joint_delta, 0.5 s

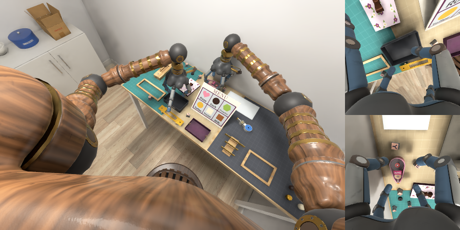R joints 17 65 -74 64 61 -92 -70, 816 -61 76, 0 0 -100, -40 91 0, 106, tips 0 -63 179, 62 0 179, 0 62 179, -62 0 179. L joints 48 58 -86 114 61 -105 151, 600 164 114, 0 0 -100, 0 -100 0, 71, tips 0 46 179, 144 0 159, 0 -45 179, -144 0 159. Torso joints 417. Camera 100 22 790, 44 15 -88, 32 -95 0

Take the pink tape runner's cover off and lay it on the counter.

R478479498437483545468498t500502500i500500500m500500500r500500500 L500500500500500500500501t500500500i502500499m500500500r498500499
